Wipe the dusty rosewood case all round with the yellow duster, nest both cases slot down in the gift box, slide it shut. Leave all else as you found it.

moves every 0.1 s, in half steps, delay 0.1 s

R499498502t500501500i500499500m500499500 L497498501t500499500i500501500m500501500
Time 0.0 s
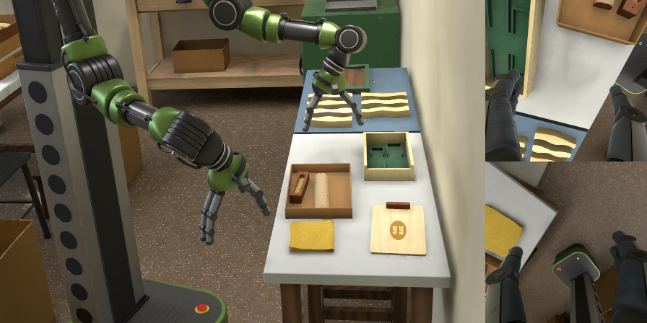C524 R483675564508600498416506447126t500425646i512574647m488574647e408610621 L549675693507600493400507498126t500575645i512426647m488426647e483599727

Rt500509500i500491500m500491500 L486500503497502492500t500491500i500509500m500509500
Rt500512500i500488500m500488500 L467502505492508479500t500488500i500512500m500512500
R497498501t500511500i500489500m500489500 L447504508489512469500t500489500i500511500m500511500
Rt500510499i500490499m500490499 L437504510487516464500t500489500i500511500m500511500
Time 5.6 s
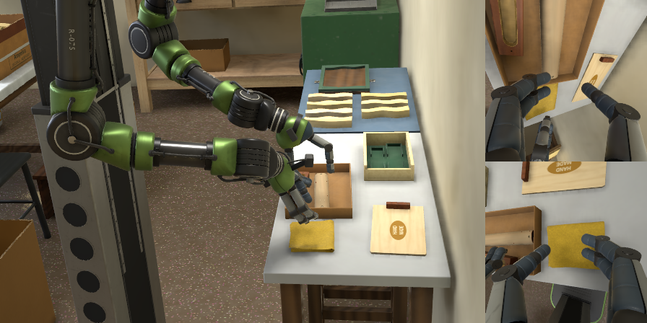C524 R522683590551585516496521402045t500468645i512530647m488530647e410614559 L531679623545585473588453498045t500532645i512470647m488470647e432606694

hold
hold
hold
hold
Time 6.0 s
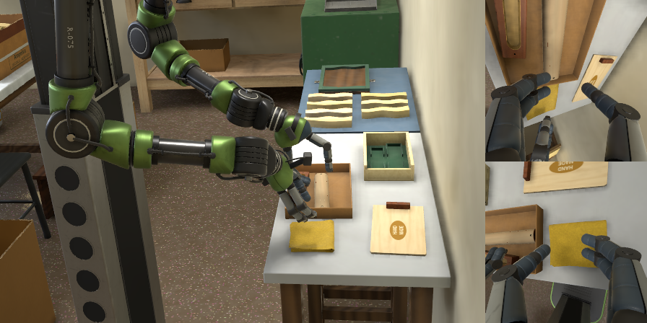C524 R521683591551585515496520402045t500468645i512530647m488530647e410614560 L530679624545585472588453498045t500532645i512470647m488470647e433606694

hold
hold
hold
R502506501496500514500 L502510501510500513500
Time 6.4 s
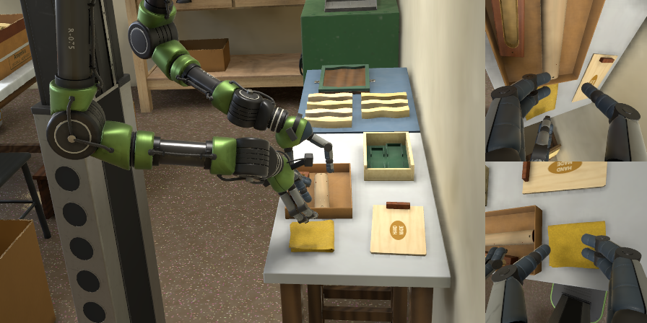C524 R522683590551585515496520402045t500468645i512530647m488530647e410614560 L531679624545585472588453498045t500532645i512470647m488470647e433606694

R504516500493500527500 L507520499517500527500
R510522498489500536500 L511528496523500538500
R511526496487500540500 L511530494526500542500
R511526496487500540500 L509532493528502542500
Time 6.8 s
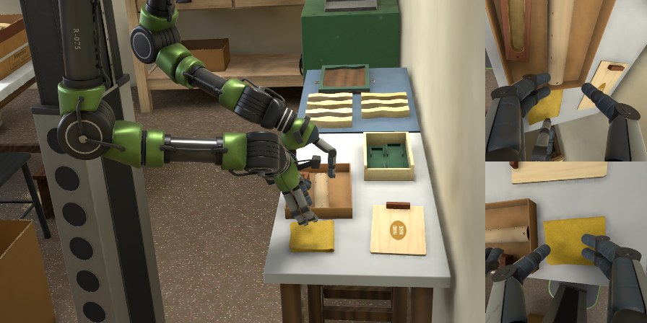C524 R522686590535593511493514401045t500468645i512530647m488530647e418615560 L532683624529594482595469495045t500532645i512470647m488470647e437609688

R511524496487500540500 L507532494528502542500
R508524497487500540500 L506536496526502542500
R508524497487500540500 L506542496525500539500
R505530498489500535500 L503546497516500529500
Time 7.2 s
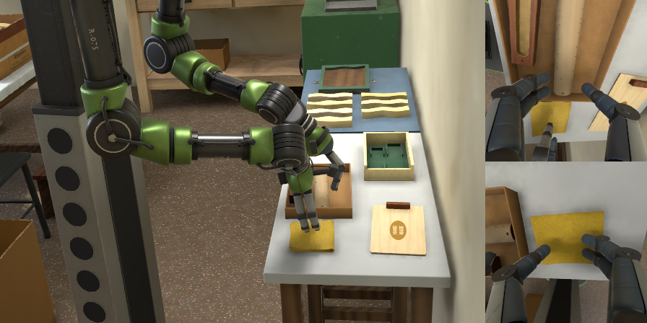C524 R523691589513599503491504401045t500468645i512530647m488530647e431616561 L533690623506600497599494491045t500532645i512470647m488470647e446613678

R505534498493500527500 L501548498
R503538499 L497544501
R501534498497500507500 L497536501502500501500
R498522499 L497520501
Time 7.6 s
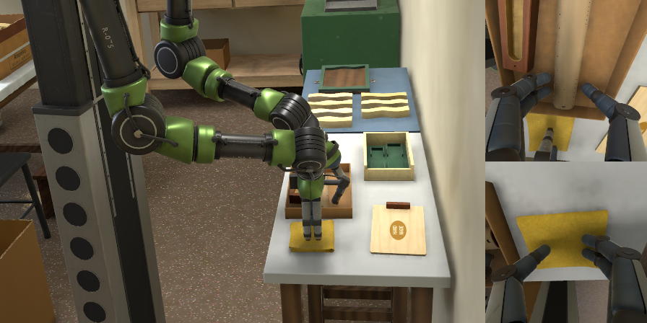C524 R524697589500600500490500400045t500468645i512530647m488530647e440615562 L533698623498600500600502491045t500532645i512470647m488470647e451614674

hold
R498502499
Lt500501501i500499500m500499500
L497506501t500502501
hold
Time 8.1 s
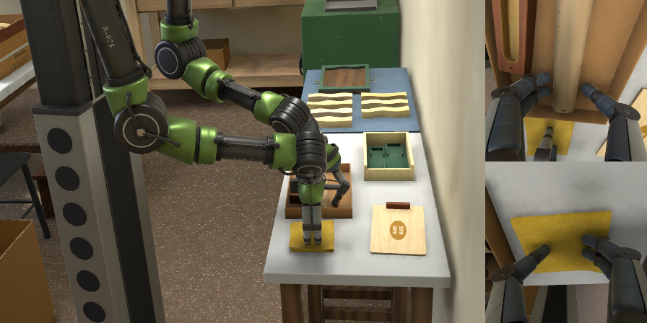C524 R524698589500600499490499400045t500468645i512530647m488530647e441615562 L533698623499600501600501491044t500531645i512469647m488469647e451615674

Lt500496501i500505500m500505500
L496502500
L496500500i500505500
Rt500501501 Lt500494500i500505500m500505500
L496502500i500505500m500505500
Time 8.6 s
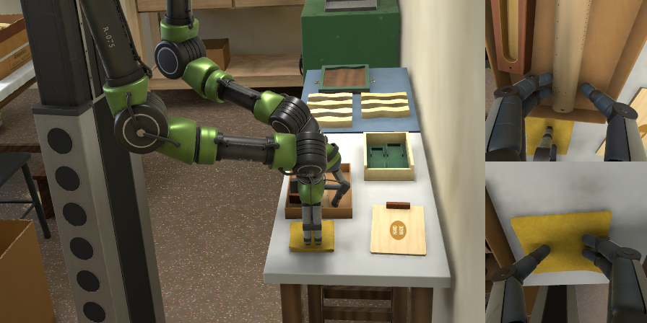C524 R524698589500600499490499400045t500468645i512530647m488530647e441615562 L533698623499600501600501491037t500529646i512474647m488474647e451615674

Lt500493499i500505500m500505500
Lt500497500i500505500m500505500
Lt500493498i500505499m500504499
Rt500500499 Lt500481493i500513495m500512495
Lt500470487i500521492m500520492
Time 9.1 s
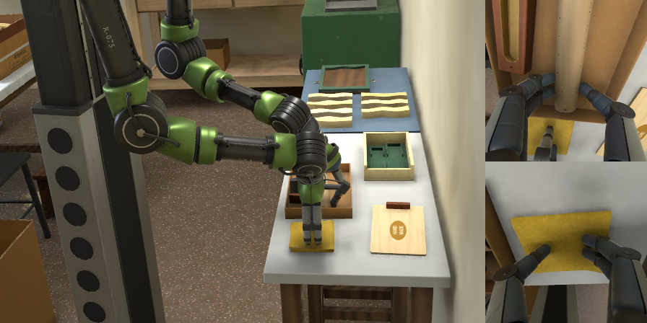C524 R524698589500600499490499400045t500469646i512530647m488530647e441615562 L533698623499600501600501491030t500526646i512478647m488478646e451615674

Lt500469485i500523490m500523491
Rt500505500i500495500m500495500 Lt500470486
R498502499 Lt500471487i500524491
Ri500495500m500495500
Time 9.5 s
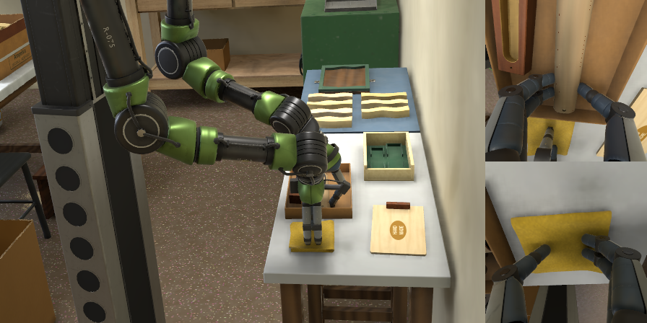C524 R524698588500600499490499400041t500470645i512529647m488529647e441615562 L533698623499600501600501491029t500524644i512478646m488478646e451615674

Rt500505500i500495500m500495500
R499502502t500505500i500495500m500495500
Rt500505500i500495500m500495500
Rt500505500i500495500m500495500
